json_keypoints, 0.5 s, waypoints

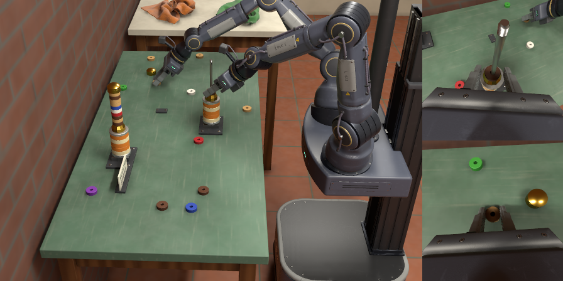R 722 -288 777, 65 5 -75, 8 -100 0, 29. L 497 9 902, 65 -34 -68, -47 -88 0, 45. Base. Camera 429 1582 1760, 4 -83 -56, -100 -4 0
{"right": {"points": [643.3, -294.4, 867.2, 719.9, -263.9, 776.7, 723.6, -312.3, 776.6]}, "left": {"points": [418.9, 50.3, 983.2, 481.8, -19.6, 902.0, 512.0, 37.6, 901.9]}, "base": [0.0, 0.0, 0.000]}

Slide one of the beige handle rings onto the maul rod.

{"right": {"points": [609.9, -256.4, 932.2, 687.6, -234.8, 842.9, 690.4, -254.6, 842.8]}, "left": {"points": [389.9, 118.0, 975.6, 457.4, 52.9, 892.8, 483.3, 118.6, 892.4]}}
